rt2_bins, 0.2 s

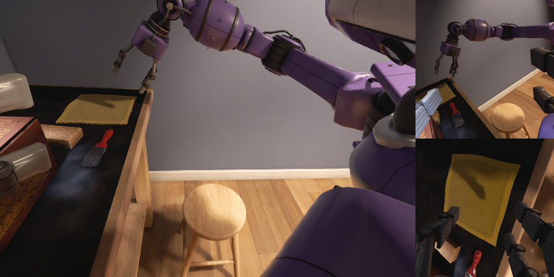R 790 -126 1003, 43 32 -85, -58 -62 -53, 78. L 449 235 1155, 21 -97 -11, -98 -21 1, 128. Camera 202 251 1251, 47 -67 -58, -78 -62 9

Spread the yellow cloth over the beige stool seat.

0 138 136 113 125 139 130 99 128 128 128 128 128 128 0
